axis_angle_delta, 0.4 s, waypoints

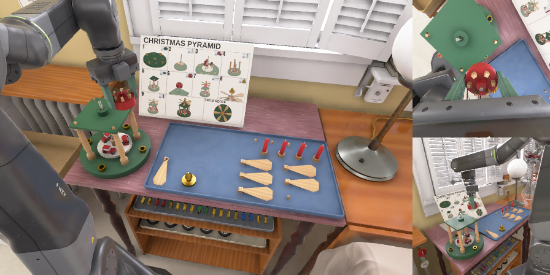R 401 202 244, 0 -1 -100, 98 -19 0, 58. Base. Camera 61 -282 643, 60 38 -70, 54 -84 1

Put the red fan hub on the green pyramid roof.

position: -2.4 8.0 0.6; rotation: 0.12 -0.09 0.99 4.2; gripper: 5.3
base: 0.0 0.0 0.0
